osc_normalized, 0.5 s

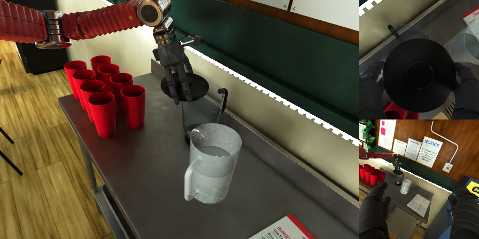R 455 -108 518, 13 99 -7, 92 -10 37, 126, tips 18 -74 147, 18 74 147, -18 74 147, -18 -74 147. L 298 692 242, 31 18 -93, 45 -89 -2, 126, tips 19 78 144, 18 -77 144, -18 -76 144, -18 77 143. Camera 630 83 638, -39 69 -60, 86 51 3

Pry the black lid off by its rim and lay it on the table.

[0.000, 0.000, 0.000, 0.000, 0.000, 0.000, -1.00, 0.000, 0.000, 0.000, 0.000, 0.000, 0.000, 0.000, 0.000, 0.000, 0.000, 0.000, 0.000, -0.078, -0.578, -0.355, -0.025, -0.011, 0.138, -0.97, 0.000, 0.000, 0.000, 0.000, 0.000, 0.000, 0.000, 0.000, 0.000, 0.000, 0.000, 0.000]
